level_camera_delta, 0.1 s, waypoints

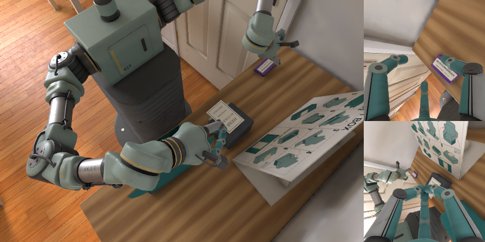R 58 521 213, 68 56 48, -45 83 -32, 0, tips 0 -7 146, 6 5 147, -7 5 146. L 307 704 631, 48 75 46, 34 33 -88, 78, tips 0 47 147, 40 -23 147, -41 -23 147. Base. Camera 804, -7 90 43, 100 7 0

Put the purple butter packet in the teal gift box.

R500500500500500500500t500504499i496498498m504498498 L497540495500500500501t500500500i500500500m500500500 B500500500
